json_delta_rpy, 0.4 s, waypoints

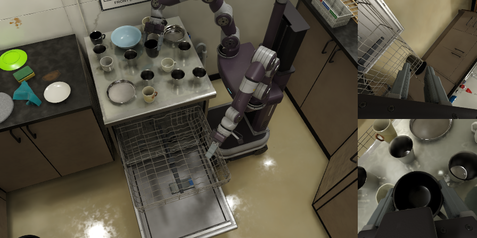R 509 -225 976, 37 53 -76, 75 -65 -9, 78. L 415 431 874, 61 37 -70, 51 50 70, 28. Base. Camera 752 1006 2241, -16 -50 -85, -95 31 0

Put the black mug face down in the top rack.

{"right": {"position": {"x": 9.7, "y": 93.1, "z": 80.5}, "rotation": {"roll": 24.0, "pitch": 7.6, "yaw": 6.6}, "grip": 0.72}, "left": {"position": {"x": 45.3, "y": -5.2, "z": 35.7}, "rotation": {"roll": 18.2, "pitch": -10.3, "yaw": -18.1}}, "base": {"forward": 0.2, "left": 0.0, "turn_left": 0.0}}
